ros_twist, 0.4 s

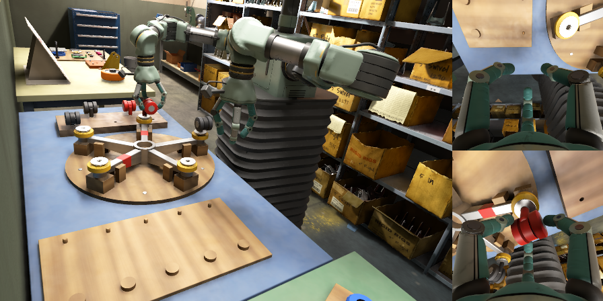R 492 -121 141, -7 3 -100, -79 -61 4, 58, tips 0 -34 144, 30 21 145, -34 22 146. L 365 358 220, 0 0 -100, 61 -79 0, 52, tips 0 34 147, 29 -17 147, -30 -17 147. Base. Camera 710 1035 523, -40 -81 -42, -91 39 12

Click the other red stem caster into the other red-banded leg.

right_twist: {linear: {x: -0.002, y: 0.001, z: 0.120}, angular: {x: 0.00, y: 0.00, z: 0.00}}
right_gripper: {position: 0.061}
right_thumb: {thumb_x: 0.000, thumb_y: -0.010, thumb_z: 0.003}
right_index: {index_x: 0.007, index_y: -0.001, index_z: 0.003}
right_middle: {middle_x: 0.000, middle_y: 0.000, middle_z: 0.000}
left_twist: {linear: {x: 0.000, y: 0.000, z: 0.000}, angular: {x: 0.00, y: 0.00, z: 0.00}}
left_gripper: {position: 0.052}
left_thumb: {thumb_x: 0.000, thumb_y: 0.000, thumb_z: 0.000}
left_index: {index_x: 0.000, index_y: 0.000, index_z: 0.000}
left_middle: {middle_x: 0.000, middle_y: 0.000, middle_z: 0.000}
cmd_vel: {linear: {x: 0.000, y: 0.000}, angular: {z: 0.000}}
